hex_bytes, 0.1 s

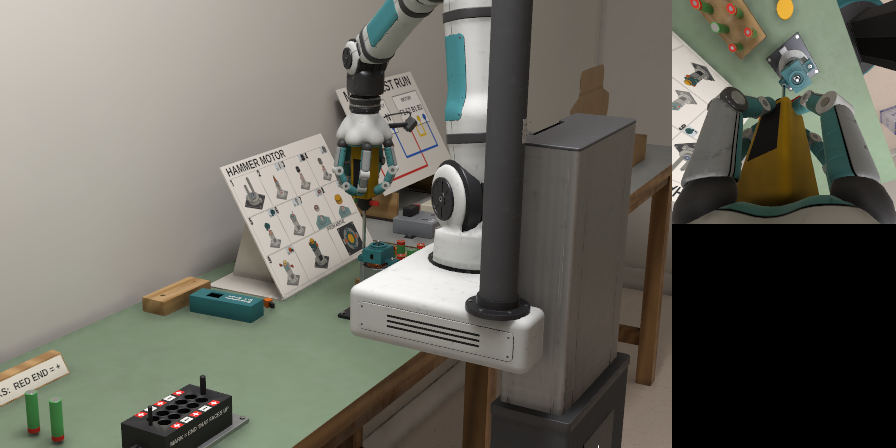R 55 489 1969, -1 100 1, -52 1 -85, 34, tips 0 -29 145, 25 -8 144, 6 22 143, -11 21 145, -25 -9 145. Base. Camera 1594, 0 27 96, 100 0 0

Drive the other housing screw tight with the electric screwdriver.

801800819800800800E02800800800800800800800800800800800800800800800800800800
